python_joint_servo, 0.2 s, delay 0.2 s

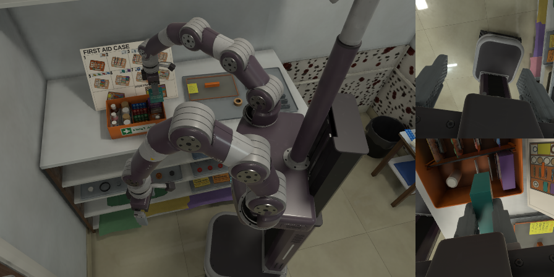R joints 25 49 20 62 0 50 -44, 518 -407 171, -2 0 -100, 31 -95 -1, 22. L joints -2 23 20 108 0 29 2, 420 179 212, 0 0 -100, 0 -100 0, 94. Torso joints 816. Base. Camera 195 598 1168, 5 -60 -80, -99 -10 2
right.servo_j([0.444, 0.854, 0.353, 1.078, -0.005, 0.870, -0.761])
right.gripper.move(0.022)
left.servo_j([-0.026, 0.405, 0.350, 1.884, -0.003, 0.501, 0.029])
left.gripper.move(0.094)
torso.move(0.816)
base.move(0.000, 0.000, 0.000)

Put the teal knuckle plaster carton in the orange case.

right.servo_j([0.429, 0.893, 0.335, 1.036, 0.003, 0.881, -0.762])
right.gripper.move(0.012)
left.servo_j([-0.026, 0.406, 0.350, 1.883, -0.002, 0.503, 0.028])
